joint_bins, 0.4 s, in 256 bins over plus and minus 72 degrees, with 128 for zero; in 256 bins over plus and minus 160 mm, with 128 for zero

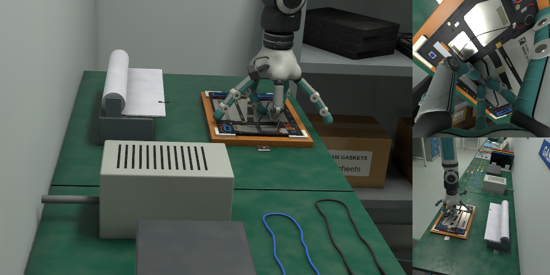R joints -26 62 113 -1 5 108, 428 181 16, 0 0 -100, 15 -99 0, 20, tips 0 -17 131, 112 -36 129, 11 15 132, -11 15 132, -111 -36 130. Torso joints 866. Base. Camera 503 1506 488, 4 -93 -37, -100 -6 6

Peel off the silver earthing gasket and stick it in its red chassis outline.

128 128 128 128 128 128 42 128 126 128 128 128 128 130 131 128 125 131 128 129 128 129 128 128 128 128
